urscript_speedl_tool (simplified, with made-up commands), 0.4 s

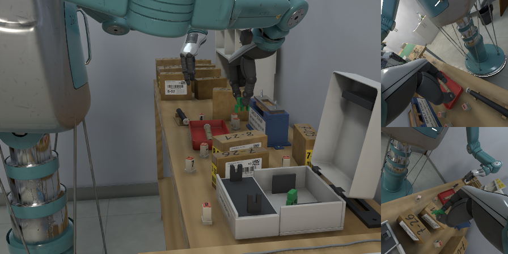R 110 229 918, 0 100 0, -47 0 88, 0, tips 16 36 124, 16 58 125, 7 45 63. L -5 265 1325, 4 100 3, 24 -4 97, 18, tips 15 -23 124, 15 -70 126, 7 -43 74. Base. Camera 422, 0 30 95, 100 2 0

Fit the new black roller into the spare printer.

right: speedl(in_tool([0.000, 0.000, 0.000, 0.00, 0.00, 0.00]), a=5)
right: rq_move(255)
right: set_thumb([0.000, 0.000, 0.000])
right: set_index([0.000, 0.000, 0.000])
right: set_middle([0.000, 0.000, 0.000])
left: speedl(in_tool([0.053, 0.056, 0.012, -0.10, -0.10, 1.17]), a=5)
left: rq_move(206)
left: set_thumb([0.000, 0.000, 0.000])
left: set_index([0.000, 0.000, 0.000])
left: set_middle([0.000, 0.000, 0.000])
set_base([0.000, 0.000, 0.000])
